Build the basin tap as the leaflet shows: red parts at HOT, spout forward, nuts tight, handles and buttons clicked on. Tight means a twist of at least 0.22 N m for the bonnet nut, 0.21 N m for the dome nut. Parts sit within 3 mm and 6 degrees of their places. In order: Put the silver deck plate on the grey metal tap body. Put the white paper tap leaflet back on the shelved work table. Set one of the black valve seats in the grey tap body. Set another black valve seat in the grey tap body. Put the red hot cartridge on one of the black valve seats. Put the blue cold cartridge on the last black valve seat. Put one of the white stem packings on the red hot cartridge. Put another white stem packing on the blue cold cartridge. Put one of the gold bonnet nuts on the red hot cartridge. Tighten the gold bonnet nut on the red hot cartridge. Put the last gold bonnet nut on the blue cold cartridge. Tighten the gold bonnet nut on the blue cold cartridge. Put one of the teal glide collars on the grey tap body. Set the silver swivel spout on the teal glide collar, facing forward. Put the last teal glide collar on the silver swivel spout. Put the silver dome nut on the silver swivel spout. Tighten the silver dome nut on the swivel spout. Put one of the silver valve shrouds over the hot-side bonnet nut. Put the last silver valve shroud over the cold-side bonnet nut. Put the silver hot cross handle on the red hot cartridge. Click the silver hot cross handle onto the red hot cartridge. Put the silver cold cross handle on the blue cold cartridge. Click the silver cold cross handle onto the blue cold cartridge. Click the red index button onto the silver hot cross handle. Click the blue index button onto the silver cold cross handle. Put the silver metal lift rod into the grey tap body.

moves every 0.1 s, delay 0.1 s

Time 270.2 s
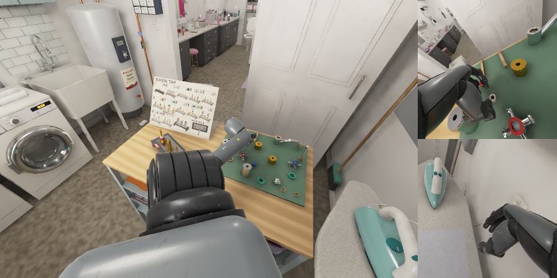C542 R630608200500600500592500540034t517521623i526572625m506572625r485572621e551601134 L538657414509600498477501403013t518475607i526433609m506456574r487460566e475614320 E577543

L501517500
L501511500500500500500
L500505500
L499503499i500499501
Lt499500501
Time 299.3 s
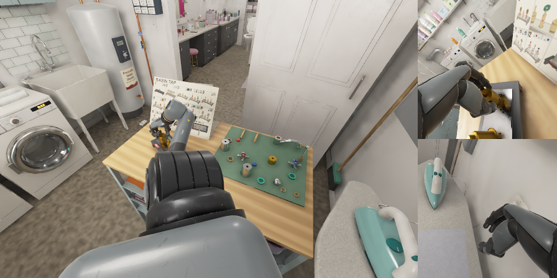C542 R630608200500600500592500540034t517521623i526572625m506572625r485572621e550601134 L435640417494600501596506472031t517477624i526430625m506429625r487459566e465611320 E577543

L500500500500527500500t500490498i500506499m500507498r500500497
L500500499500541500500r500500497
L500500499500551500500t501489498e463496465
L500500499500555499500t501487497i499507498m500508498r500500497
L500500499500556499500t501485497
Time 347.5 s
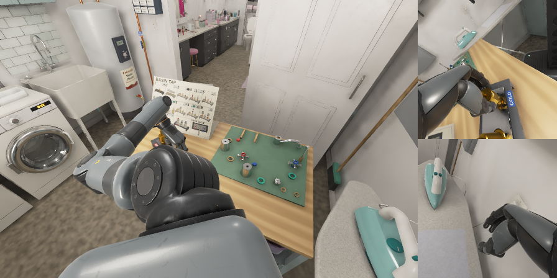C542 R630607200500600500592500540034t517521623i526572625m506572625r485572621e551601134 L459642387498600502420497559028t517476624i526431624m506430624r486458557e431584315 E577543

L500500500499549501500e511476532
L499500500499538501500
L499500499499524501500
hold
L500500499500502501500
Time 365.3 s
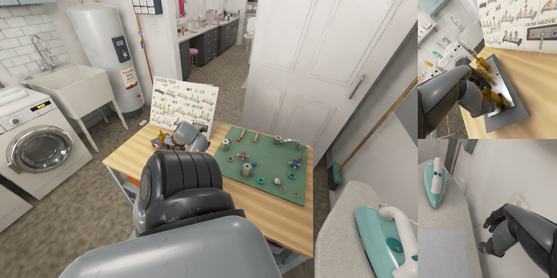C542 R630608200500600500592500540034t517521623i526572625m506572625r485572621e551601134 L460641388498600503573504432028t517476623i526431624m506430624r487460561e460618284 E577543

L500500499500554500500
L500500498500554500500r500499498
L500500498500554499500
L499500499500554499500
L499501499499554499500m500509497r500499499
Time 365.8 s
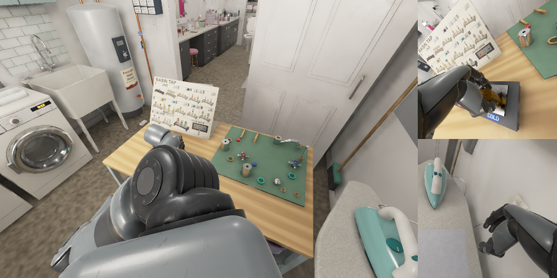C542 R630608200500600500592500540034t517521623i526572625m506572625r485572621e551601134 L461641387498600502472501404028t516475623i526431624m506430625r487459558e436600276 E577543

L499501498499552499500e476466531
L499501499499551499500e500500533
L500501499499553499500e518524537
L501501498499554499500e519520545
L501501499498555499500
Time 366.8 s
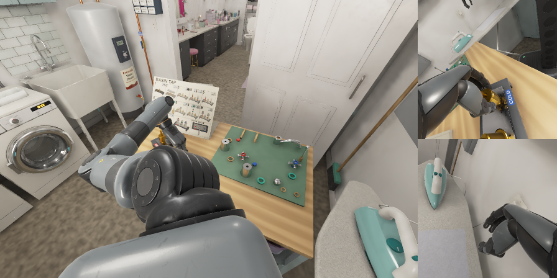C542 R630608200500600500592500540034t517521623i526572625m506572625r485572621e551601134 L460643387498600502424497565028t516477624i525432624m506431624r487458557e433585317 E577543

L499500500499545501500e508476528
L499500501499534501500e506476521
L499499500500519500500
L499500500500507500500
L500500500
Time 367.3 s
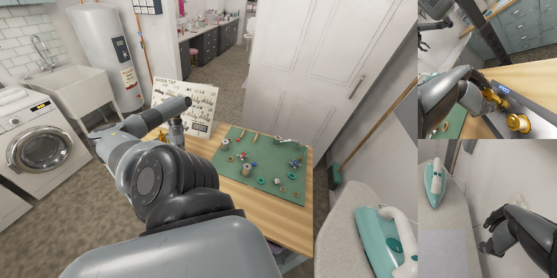C542 R630608200500600500592500540034t517521623i526572625m506572625r485572621e550601134 L459643387498600502476498597028t517476624i525432624m506431624r487458557e436574330 E577543

hold
Lt501487497i500505499m500505498r500499499
Lt500495499i500502500m500502500
L500500500500498500500t500501500i500499500m500499500r500501500
L500500500500489500500i500499500m500499500r500501501
L500500499500477500500t500502500i500498500m500498500e494502492
L500500499500463500500t500502500i500498500m500498500
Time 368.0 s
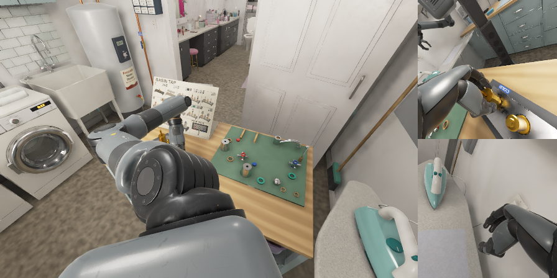C542 R630608200500600500592500540034t517521623i526572625m506572625r485572621e550601134 L459643387497600502470498595032t517478624i526430624m506430625r487458557e436574329 E577543

L499500499500452500500t500505500i500495500m500495500r500500501
L499500498500447500500m500495500r500501505e483516464
L500499498500446499500r500502506e488529455
L501500498500446499500t500501500i500498500r500501506e497541448
L502501498500447500500r500500505e504541446
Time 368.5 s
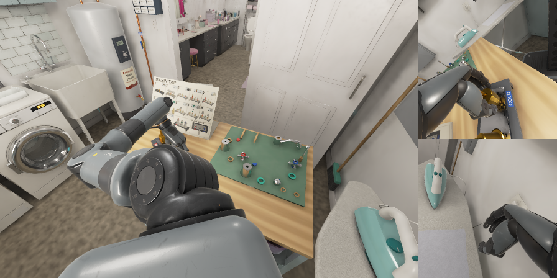C542 R630608200500600500592500540034t517521623i526572625m506572625r485572621e551601134 L460643386496600501413497548041t516483624i526425625m506425625r487459560e429582314 E577543

L502501499500447500500r500500503
L502500499501446500500r500500502
L502500499501446500500e510520452
L502500500501446500500
L503500501501447500500
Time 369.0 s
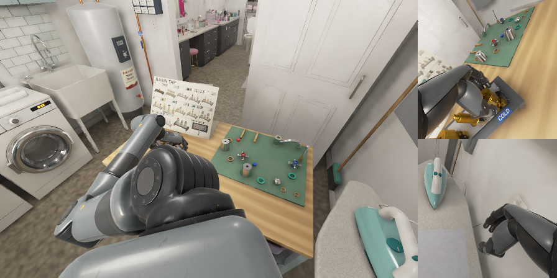C542 R630607200500600500592500540034t517521623i526572625m506572625r485572621e551601134 L460642386498600500418498443043t516483624i526424625m506424625r487460566e432597287 E577543

L503500501501447500500
L502500501500447501500e535528483
L501500501500446501500e526519495
L500500502500446501500e522516506
L500500503500446502500e529521517
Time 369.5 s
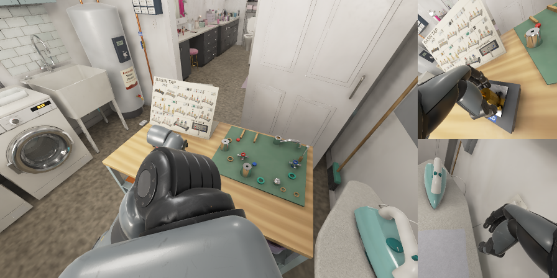C542 R630608200500600500592500540034t517521623i526572625m506572625r485572621e550601134 L461641387500600502504502400043t516483624i526424625m506424625r487460566e446609275 E577543

L500500503500446502500
L501500502500447502500
L501500501500455501500
L501500501499465501500
L500500500499480501500
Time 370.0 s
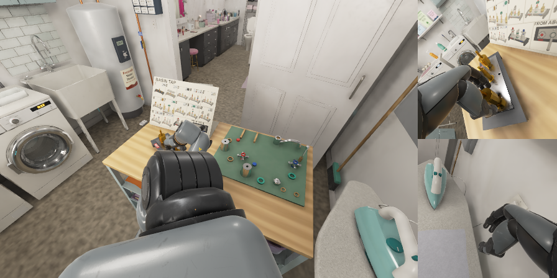C542 R630608200500600500592500540034t517521623i526572625m506572625r485572621e550601134 L460641387500600504584503446043t516483624i526424625m506424625r487460566e465620287 E577543

hold
hold
L500499500
hold
hold
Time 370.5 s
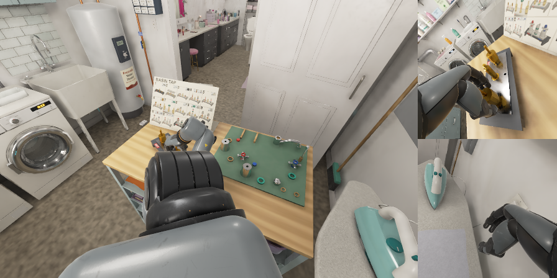C542 R630608201500600500592500540034t517521623i526572625m506572625r485572621e551601134 L460641388499600504592503462043t516483624i526424625m506424625r487460566e470622292 E577543

Lt500494500i500505500m500505500
hold
Lm500505500
Lt500495500i500505500m500501500
Lt500495500
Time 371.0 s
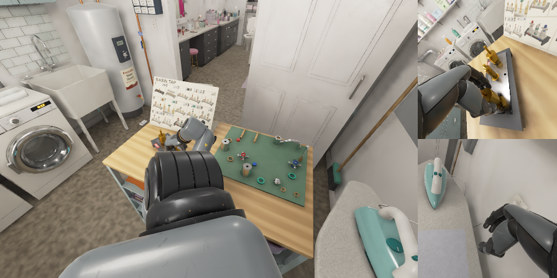C542 R630608200500600500592500540034t517521623i526572625m506572625r485572621e551601134 L460641388498600504592503462034t516478624i526428625m506427625r487460566e470622292 E577543

Lt500495500i500502500
Lt501495499i500503500m500504499
Lt502481495i499510498m500511497r500500498
Lt504469488i499517495m500517494r500500497
Lt504465486i498519494m500519493
L500500500500506500500i498519494m500519493r500500497e492498496
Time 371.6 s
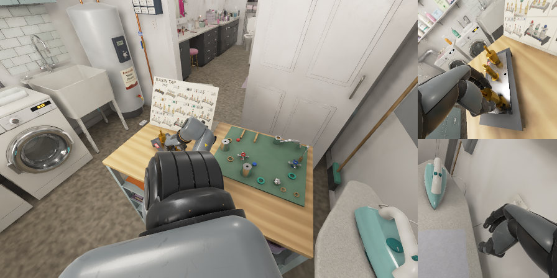C542 R630608200500600500592500540034t517521623i526572625m506572625r485572621e551601134 L460641388498600503592503462027t517474623i526430625m506429625r487460564e470622292 E577543

L500500500500518500500t503474491i499515496m500515495r500500497
L500500499500532500500
L499501499500545500500i499514496r500500497e463484469
L499501499500553500500t504471489i499516495m500516494
L499501499500555500500t504467487i499517495m500517494r500499497
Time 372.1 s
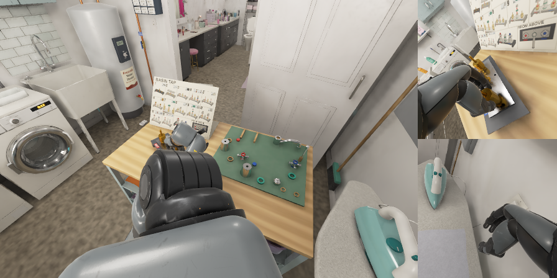C542 R630608201500600500592500540034t517521623i526572625m506572625r485572621e551601134 L460641388498600503559503419027t516474624i526431625m506429625r487460560e459618283 E577543

L499501499500556499500t505464485i498519494m500519493e450463483
L499501499500556499500r500499498
L499501499500556499500r500499499
L499501500500554499500r500499499
L498501500499553500500e469458530
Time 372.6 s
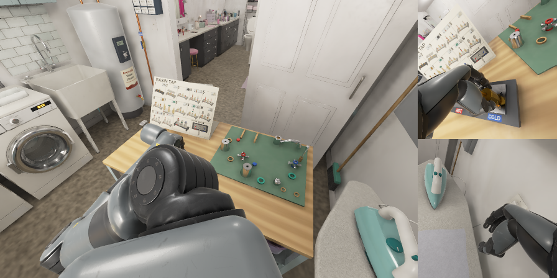C542 R630608201500600500592500540034t517521623i526572625m506572625r485572621e551601134 L461642387498600502459501409027t516474623i526431624m506429625r487458557e433597277 E577543

L499501500499553500500e492488534
L500501500499552499500e512516536
L501501500499547499500e521525536
L501501499499541499500
L501501499499534500500
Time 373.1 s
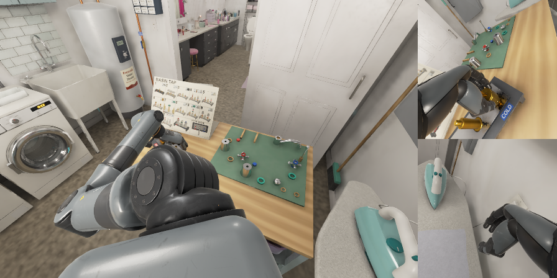C542 R630608200500600500592500540034t517521623i526572625m506572625r485572621e551601134 L460642386497600502405498469027t516474623i526431624m506429625r486458557e430593294 E577543

L501501499499529500500
L501501499499527500500
L501501499499526500500
L501501499499526501500
L501501499499527501500
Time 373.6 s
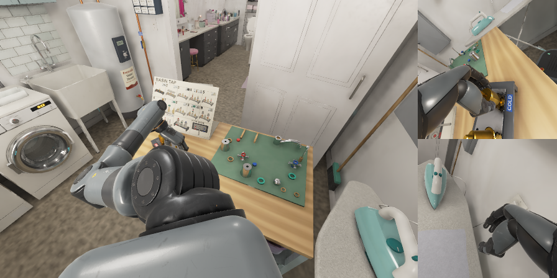C542 R630608200500600500592500540034t517521623i526572625m506572625r485572621e551601134 L459643386498600502404497529027t516474623i525432624m506429625r486458557e431589308 E577543

L501501499499527500500e505489523
L501501499499523500500
L501501499499513500500
hold
hold
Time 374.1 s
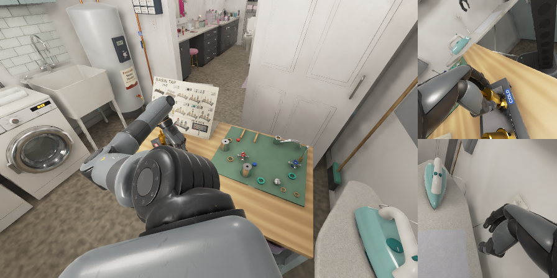C542 R630608200500600500592500540034t517521623i526572625m506572625r485572621e551601134 L459643387498600501421497561027t518475624i525432624m506430624r486458557e433585318 E577543

L500501499500510501500
L500501499500519501500
L500501499499522500500
L500501500499521500500e504489514
L500501499499514500500
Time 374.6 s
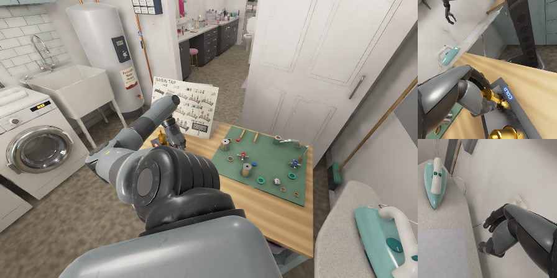C542 R630608200500600500592500540034t517521623i526572625m506572625r485572621e550601134 L459643387498600501438497579027t519475624i525432624m506431624r486458557e435583322 E577543

Lt500463485m500516494
hold
hold
L500501499500507501500
L500500500500513501500e501489509
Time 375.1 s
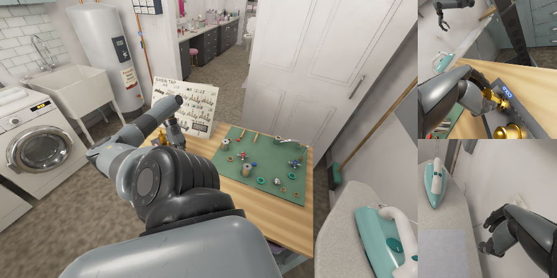C542 R630608200500600500592500540034t517521623i526572625m506572625r485572621e551601134 L459643387498600501445497584027t519475624i525432624m506431624r486458557e435581325 E577543

L500500500500516500500e500483511
L500500500499515500500
L500500500499510500500t499463484
hold
hold
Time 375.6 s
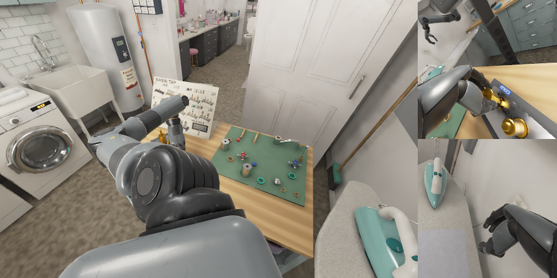C542 R630608200500600500592500540034t517521623i526572625m506572625r485572621e551601134 L459643387497600501464498593027t520474624i525431624m506431624r486458557e436576329 E577543

L500500500500509500500t498464485
L500500500500515500500
L501500500500512500500
L502500500t498464485m500518493
hold
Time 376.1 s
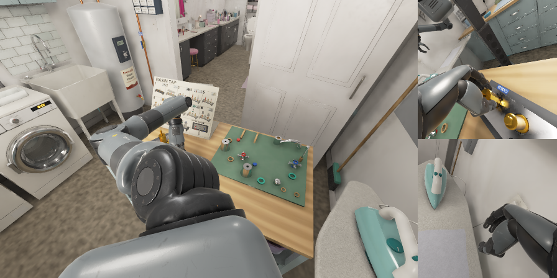C542 R630608200500600500592500540034t517521623i526572625m506572625r485572621e551601134 L459643387497600501478498597025t519474623i525433624m506430625r486458557e437575330 E577543

hold
Lt498481495i500508498m500510497
Lt501500500i500499500m500501500
Lt500501500m500499500
Lt499501500i500498500m500498500
Lt498501500i500498500m500498500
Lt499501500i500497500m500497500
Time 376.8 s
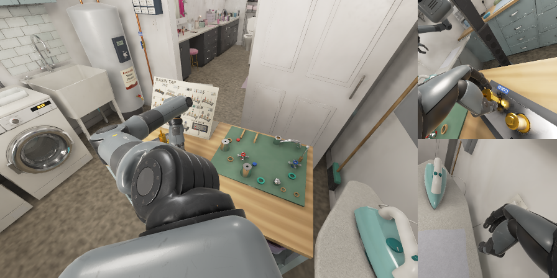C542 R630608200500600500592500540034t517521623i526572625m506572625r485572621e551601134 L459643387497600501479498598031t520477624i526431624m506428625r486458557e437575330 E577543

Lt498508499i501492500m500493499r500501504
Lt497508499i501491500m500495499r500501505
Li501495500m500498499r500501505
Lt498501500i500499500m500501500r500501505
Lr500501505
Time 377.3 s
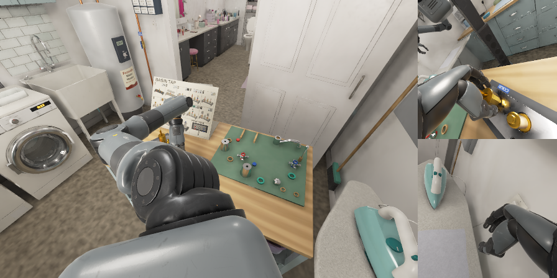C542 R630608200500600500592500540034t517521623i526572625m506572625r485572621e550601134 L459643387497600501479498598046t517485623i526422624m506423624r487459562e437575330 E577543

Li500501500
L500499500
L500497500r500500501
L500491500
L500483500
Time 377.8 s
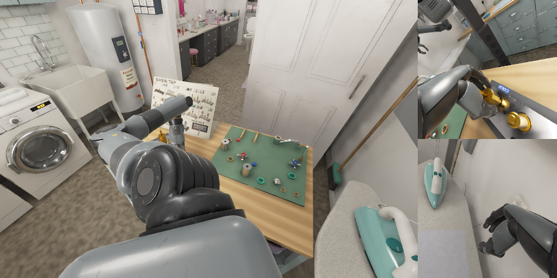C542 R630608200500600500592500540034t517521623i526572625m506572625r485572621e551601134 L459642387497600501479498598044t516484623i526423624m506424624r487460566e437575330 E577543

L499475500
L499470500
L499472500
L500480500
L500490500
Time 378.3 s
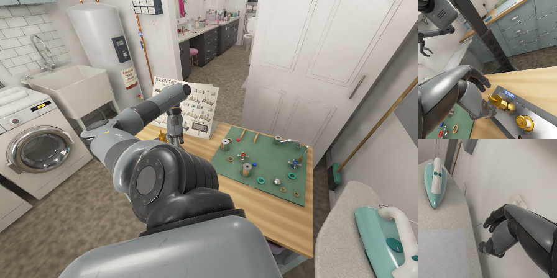C542 R630608201500600500592500540034t517521623i526572625m506572625r485572621e551601134 L459629387497600502479498598043t516484623i526423624m506424624r487460567e434570329 E577543

L501497500500500500500
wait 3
Li500499501
Lt500507501i501492502m500509497
Lt500517501i502482501m500525480
Lt500524500i502477499m500531461
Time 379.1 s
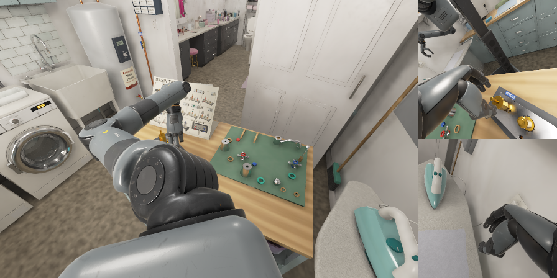C542 R630608200500600500592500540034t517521623i526572625m506572625r485572621e551601134 L459627387497600502479498598045t516485623i526421625m506425624r487460567e434570329 E577543

Lt501523498i502480498m500521461
Li501488498m500508472
hold
Lt500503499m500501494
Lm500501497
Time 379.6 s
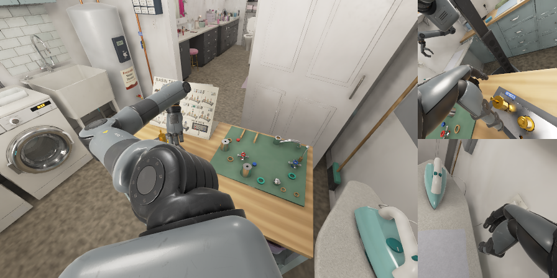C542 R630608200500600500592500540034t517521623i526572625m506572625r485572621e551601134 L459627387497600501479498598070t517512622i529395624m506455578r487460567e434570329 E577543

hold
hold
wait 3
L505500498500497500500t500490502i500504501e500499502
L513502496499493501500t500484502i499510501
L525504494498488501500t500483498i499511501
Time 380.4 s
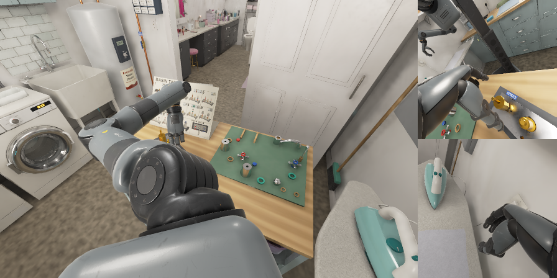C542 R630608200500600500592500540034t517521623i526572625m506572625r485572621e551601134 L461627386497600501476498597064t517508623i529399625m506456575r487460567e434569329 E577543

L535507491497483501500t500488494i499509499
L545509488497478502500t500490488i499508494
L552509486497474502500t500489486i499510489e503513497
L554509486497472502500t500495492i499512484e502513495
L555510485496472502500t500496495i500509489e503514495
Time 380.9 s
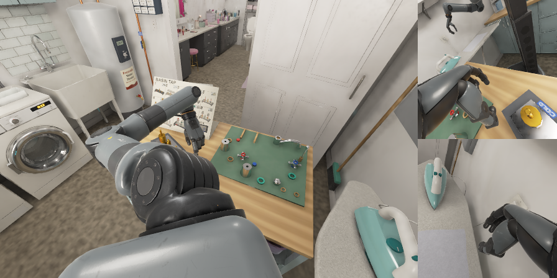C542 R630608200500600500592500540034t517521623i526572625m506572625r485572621e551601134 L480631381495600496445501584036t517488613i527415620m506456575r487460567e435575328 E577543

L555511485496472502500t500498498i500503494
L555510486497472502500t500497499i500500501m500500499
L554510486497472502500t500491498i499507498m500500497r500500498
L554511486497472502500t500500499i500501499m500500499r500500501
L554511485497471502500i500500499m500500501r500500501
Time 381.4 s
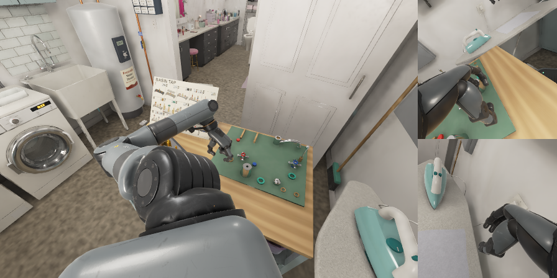C542 R630608200500600500592500540034t517521623i526572625m506572625r485572621e551601134 L513638372495599486409501540023t517480608i526426609m506456574r487460566e438583326 E577543

L555511485497471502500t500504500r500500501
L555511486498472502500m500500501
L554511486498472502500
L553511486498472502500
L550512486498474502500
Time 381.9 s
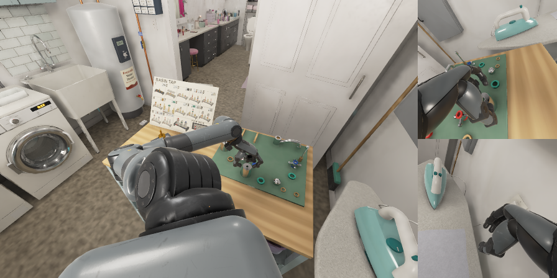C542 R630608200500600500592500540034t517521623i526572625m506572625r485572621e551601134 L542644364500598478401498489027t517483607i527424609m506456575r487460567e443589327 E577543

L540516489499480501500
L527520492500488500500
L513520496501494500500
L503516499
hold
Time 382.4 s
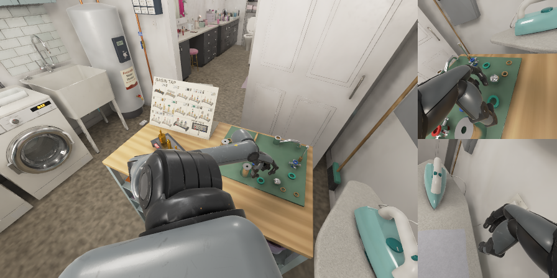C542 R630608200500600500592500540034t517521623i526572625m506572625r485572621e550601134 L558653360505597477407496463027t517483607i527424609m506456575r487460567e452599327 E577543

L499502500
hold
hold
L500507501t500498500i500502500
L500514501t500497500i500503499m500500499r500500499
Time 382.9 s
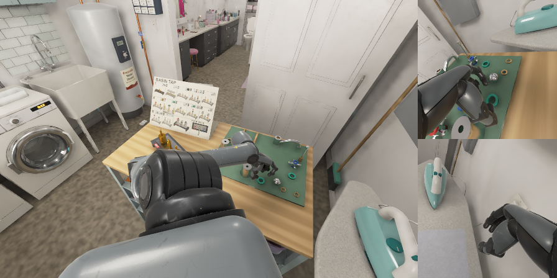C542 R630608200500600500592500540034t517521623i526572625m506572625r485572621e550601134 L558654360505597478407497463027t517483607i527424609m506456575r487460567e452599326 E577543

L500520500499500499500t500498500i500502500m500500499r500500499
L500522500t500496500i500504499
L500517500t500501500i500500501m500500501r500500501
L500511500t500501500i500499500m500500501r500500501
L500505500
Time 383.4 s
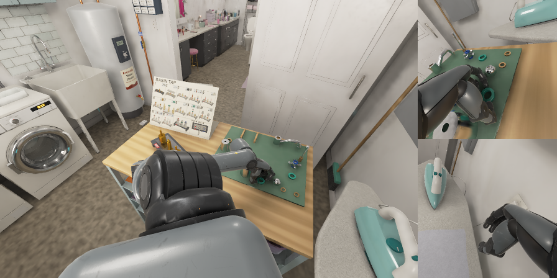C542 R630608200500600500592500540034t517521623i526572625m506572625r485572621e551601134 L558663360506597477407497463022t518481607i526428608m506456575r487460566e454602325 E577543

Li500497501
hold
Lt499502502i500497502
Lt500499501i500501501
L499503500t500496501i500503501
L499502500i500504501
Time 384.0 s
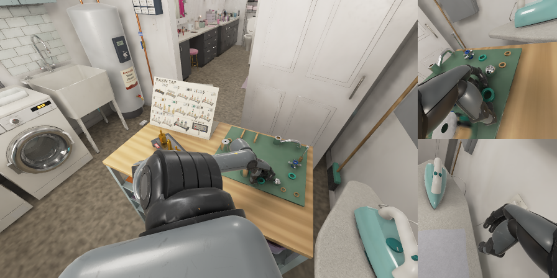C542 R630608201500600500592500540034t517521623i526572625m506572625r485572621e551601134 L558664361506597477407497463022t518481607i526428608m506456575r487460567e455602325 E577543

Lt500496501i500504501
L500501500t500497500i500504500
L499499500t499498500i499505500
L499496500t500500499i500501500m500500499r500500499
L500491501t500499499i500502499m500500497r500500497
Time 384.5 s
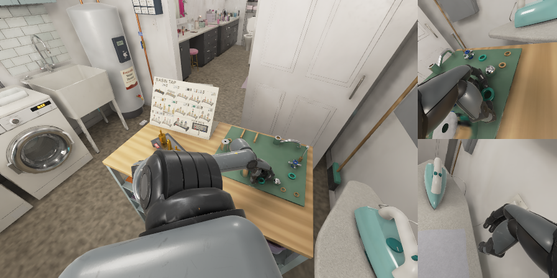C542 R630608200500600500592500540034t517521623i526572625m506572625r485572621e551601134 L558663360506597477407497463017t518477608i526432609m506456575r487460567e454602325 E577543

L500487500t501499499i500500499
L500488500t500497500i500503499m500500497r500500497
L500492500m500500497r500500497
L500496500m500500497
Lr500499498
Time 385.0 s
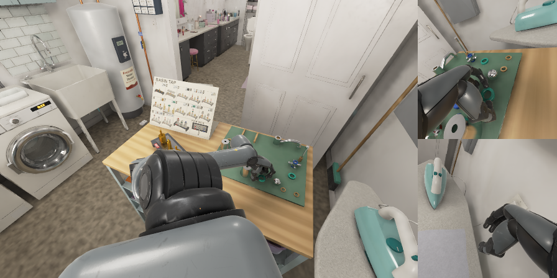C542 R630608201500600500592500540034t517521623i526572625m506572625r485572621e551601134 L558658361506597477407497463016t517477608i526432609m506456571r487460563e453600326 E577543

hold
hold
L500494500
L499488500
L496478502
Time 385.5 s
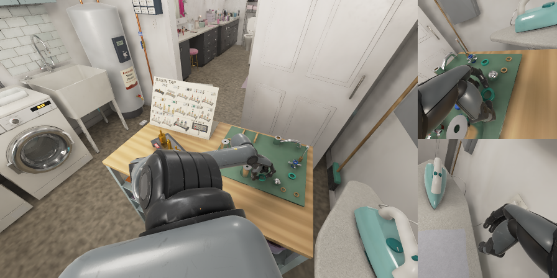C542 R630608200500600500592500540034t517521623i526572625m506572625r485572621e550601134 L558656361506597477407497463016t517477608i526432609m506456569r487459561e453600326 E577543

L490471504
L476473509500502500500
L461480515500505500500
L452486519500507501500
L449490520499507501500t501498499m500500499
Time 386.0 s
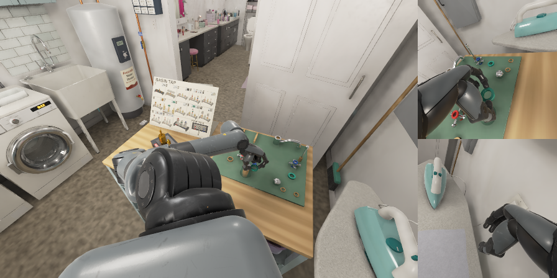C542 R630608201500600500592500540034t517521623i526572625m506572625r485572621e550601134 L545644365504597477405497468016t517477608i526432609m506456569r487459561e445593326 E577543

L448493520499507500500t501497499i500504499m500500498r500500499
L448494520499507500500t501496499i500505499
L448493520499507501500m500499498r500499498
L448493520500507501500m500499498r500499498
L448494520500508501500
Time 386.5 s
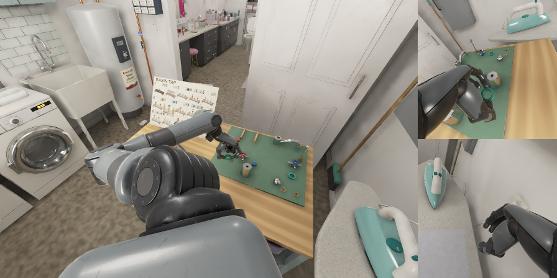C542 R630608200500600500592500540034t517521623i526572625m506572625r485572621e550601134 L517640376500597477402495480016t518476608i526433609m506456567r487458560e434584321 E577543

L448494520499508501500
L448493520499507501500e499501498
L449494520500507501500e502506499
L449494520500507501500
L448494520499507501500
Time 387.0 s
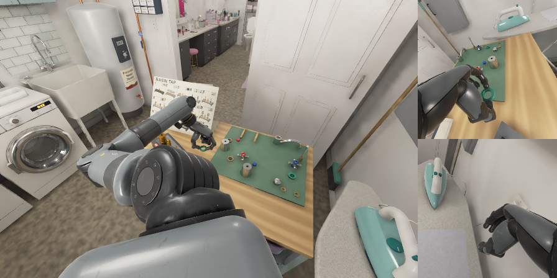C542 R630607200500600500592500540034t517521623i526572625m506572625r485572621e551601134 L489636387496597477400494494016t518476608i526433609m506455566r487458558e432582319 E577543

L448494520499507501500
L448494520500507501500
L449494519500507501500
L451494518500507501500
L458496516500506502500e510482520
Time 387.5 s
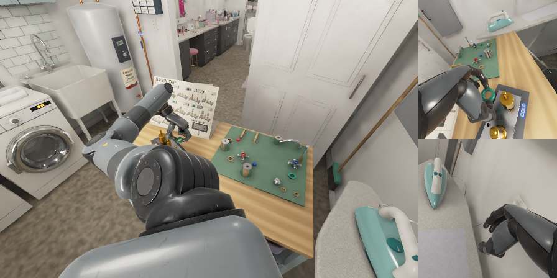C542 R630607200500600500592500540034t517521623i526572625m506572625r485572621e551601134 L461632397492597477400494507016t518476608i526433609m506455566r487458558e434577326 E577543

L467500514500504502500e511482519
L480505509
L492509503500501501500
L498507500t501497499
Lt501498499i500503499
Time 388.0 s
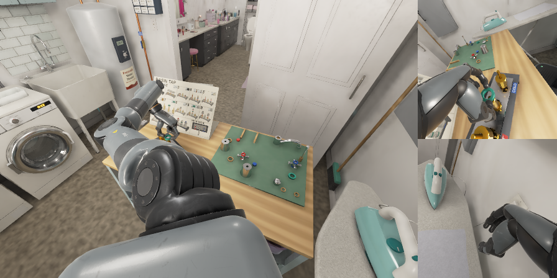C542 R630608200500600500592500540034t517521623i526572625m506572625r485572621e551601134 L448634402490597477401492512016t518476608i526433609m506455566r487458558e439572334 E577543

L500500500501500501500m500501501r500501501
Lt500498499m500501502r500501502
hold
L500501500
L499505500499500499500
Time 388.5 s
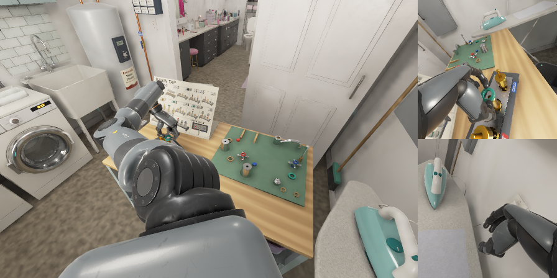C542 R630608200500600500592500540034t517521623i526572625m506572625r485572621e551601134 L448634402489597478401491512015t518476608i526433609m506456568r487459560e439572334 E577543

L499509500
L499511501500500499500
L498511501500500499500
L499509501
L500509500
